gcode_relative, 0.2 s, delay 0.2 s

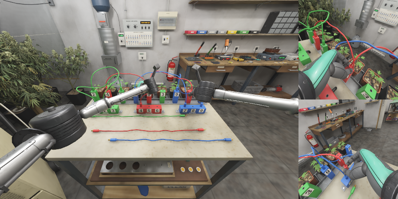R 624 -243 146, 68 25 -69, 34 -94 0, 2, tips 16 34 124, 16 58 126, 7 45 63, -10 43 56, -22 42 51. L 732 2 124, 64 -38 -67, -51 -86 0, 0, tips 16 -38 124, 16 -59 126, 6 -45 63, -10 -44 56, -22 -42 51. Base. Head 0 28. Camera 147 0 451, 81 0 -58, 0 -100 0

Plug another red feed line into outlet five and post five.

T1 G91 G1 X0.7 Y0.0 Z0.3 A0.0 B-0.4 C0.0 S0.0
T1 M100 (thumb) -1.1 0.0 0.1
T2 M100 (thumb) -1.0 5.7 5.2
T2 M100 (index) -1.5 -5.3 5.6
T2 M100 (middle) 0.0 0.0 -1.1
T2 M100 (little) -0.9 -0.9 -0.9
